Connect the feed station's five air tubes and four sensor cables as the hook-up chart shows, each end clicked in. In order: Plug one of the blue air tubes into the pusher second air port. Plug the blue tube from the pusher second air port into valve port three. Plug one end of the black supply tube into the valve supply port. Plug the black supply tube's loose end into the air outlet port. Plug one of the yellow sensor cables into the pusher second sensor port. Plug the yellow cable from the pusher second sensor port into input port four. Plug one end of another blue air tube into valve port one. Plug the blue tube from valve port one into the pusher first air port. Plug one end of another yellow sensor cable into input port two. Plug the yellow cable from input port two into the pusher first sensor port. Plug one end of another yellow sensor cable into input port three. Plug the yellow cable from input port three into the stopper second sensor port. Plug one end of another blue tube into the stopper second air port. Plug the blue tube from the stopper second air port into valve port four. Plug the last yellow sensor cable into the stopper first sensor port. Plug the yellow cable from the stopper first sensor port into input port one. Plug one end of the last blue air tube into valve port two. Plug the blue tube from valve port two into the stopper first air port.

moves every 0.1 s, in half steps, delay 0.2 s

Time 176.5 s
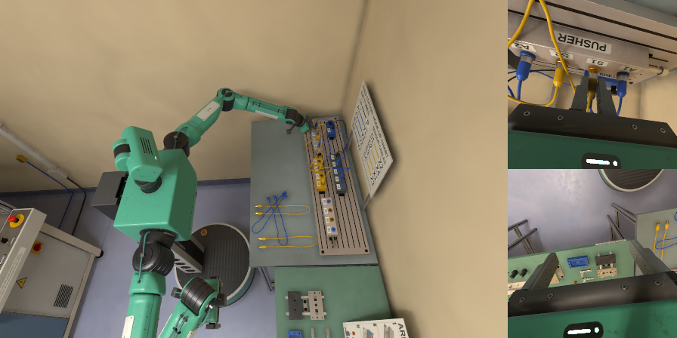C556 R443736270500600500500500600110e390719204 L558806512572569505492501600013e432735516

L500524500
L500528500
L499526498
L497530499
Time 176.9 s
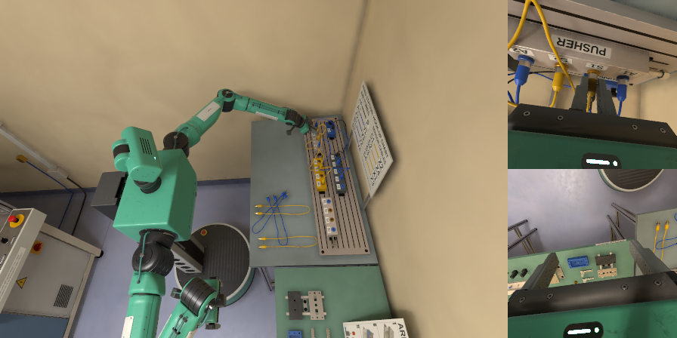C556 R443736270500600500500500600110e390719204 L558808512572569506492501600014e432737516

L497534499
L497540499
L501502502499500503500
L498500501500500504500
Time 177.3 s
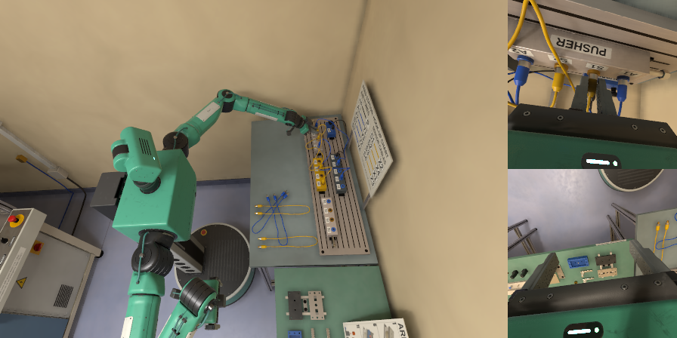C556 R443736270500600500500500600110e390719204 L558808512574567506492501600014e432737516

hold
hold
hold
hold
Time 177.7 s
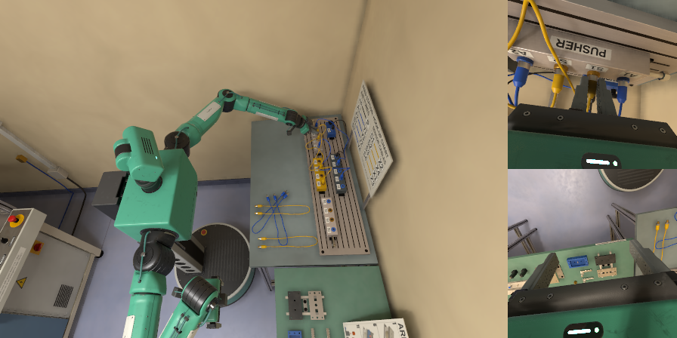C556 R444736270500600500500500600110e391719204 L558809512573569506492501600013e432737516

L497496499500500504500
L497492499
L497494499
L497496499
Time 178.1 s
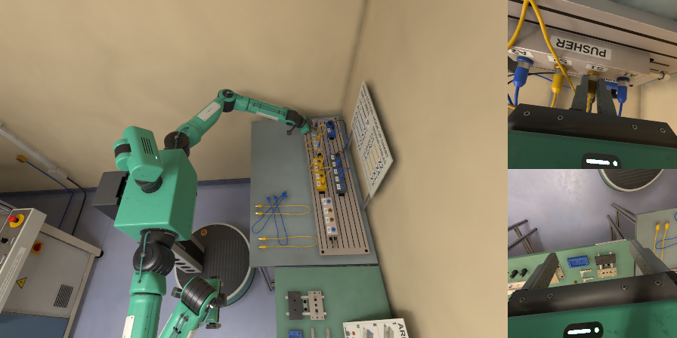C556 R444736270500600500500500600110e390719204 L559809512571570506492501600013e432737516

L496498500
hold
hold
L496498500502500499518
L495496498
